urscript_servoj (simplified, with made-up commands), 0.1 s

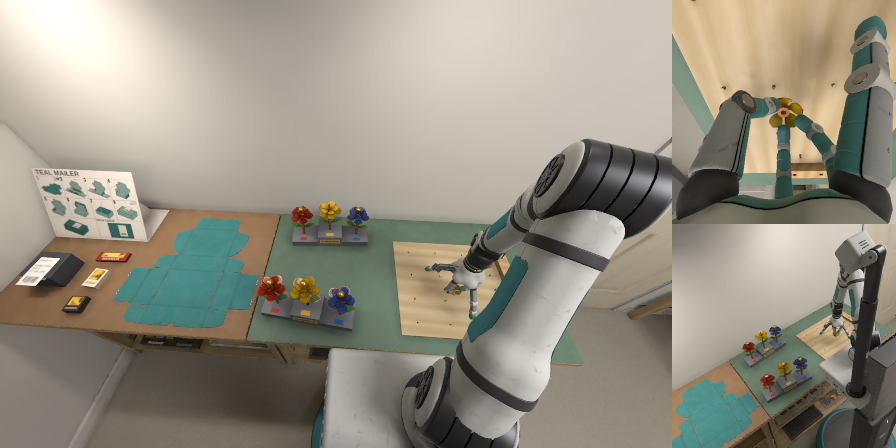R joints 27 34 123 0 24 28, 440 -197 85, 0 0 -100, 56 -83 0, 28, tips 0 -21 146, 101 -33 139, 13 18 147, -13 18 147, -98 -31 140. Torso joints 802. Base. Camera 19 190 895, 64 4 -76, 6 -100 0
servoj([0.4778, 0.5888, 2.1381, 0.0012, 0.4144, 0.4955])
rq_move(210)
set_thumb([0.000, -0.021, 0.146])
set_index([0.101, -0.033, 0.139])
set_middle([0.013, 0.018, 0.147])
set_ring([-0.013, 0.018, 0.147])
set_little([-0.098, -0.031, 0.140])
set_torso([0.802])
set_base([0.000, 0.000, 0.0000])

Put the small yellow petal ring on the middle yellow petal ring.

servoj([0.3634, 0.5433, 2.1344, -0.0001, 0.4645, 0.6646])
rq_move(234)
set_thumb([0.000, -0.016, 0.144])
set_middle([0.010, 0.014, 0.145])
set_ring([-0.011, 0.015, 0.145])
set_little([-0.098, -0.032, 0.140])
